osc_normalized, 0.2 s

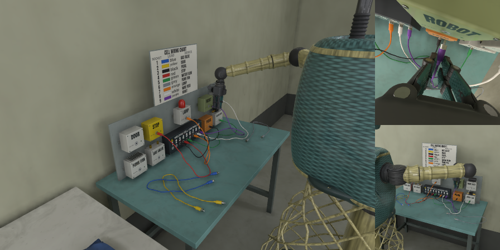R 812 -415 218, 10 1 -100, 1 -100 -1, 14. Base. Camera -26 972 775, 57 -71 -40, -79 -61 -3

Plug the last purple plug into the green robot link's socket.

[0.043, 0.012, -0.008, 0.000, 0.000, 0.000, 1.00, 0.000, 0.000, 0.000]
